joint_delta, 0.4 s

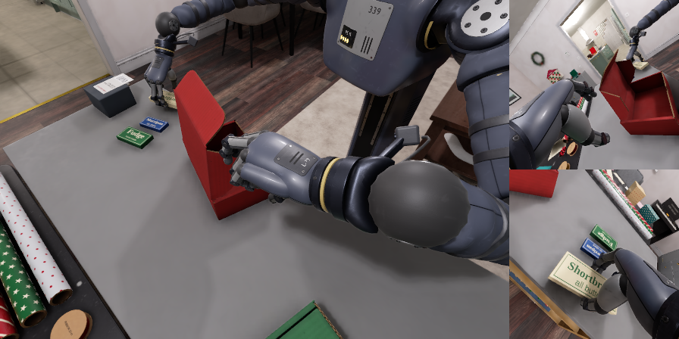R joints 41 72 -46 96 88 -52 -20, 549 -385 40, 0 0 -100, 83 56 0, 52, tips 15 11 124, 23 78 125, 7 78 125, -10 41 61, -21 40 56. L joints 38 47 -11 102 104 -72 -38, 547 206 226, 20 -49 -85, -33 78 -53, 75, tips 15 -1 124, 24 -92 126, 6 -91 125, -10 -40 66, -21 -39 60. Torso joints 592. Base. Camera 659 429 526, -30 -58 -75, -86 50 -5

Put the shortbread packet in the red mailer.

R551536525605471431637485t501518498i499491499m500490498r500500497l500501497 L499500501501500500500501t499501500i500500500m500500500l500500500 B500500500
